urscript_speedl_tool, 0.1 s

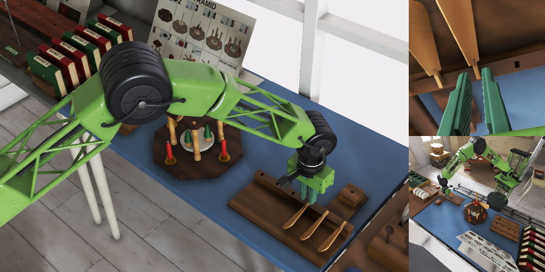R 202 1137 949, 2 100 2, -72 0 70, 15. Base. Camera 1950, -4 68 73, 100 6 0

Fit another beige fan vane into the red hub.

speedl(in_tool([-0.003, 0.003, 0.050, -0.03, -0.06, -0.03]), a=5)
rq_move(219)
set_base([0.000, 0.000, 0.00])
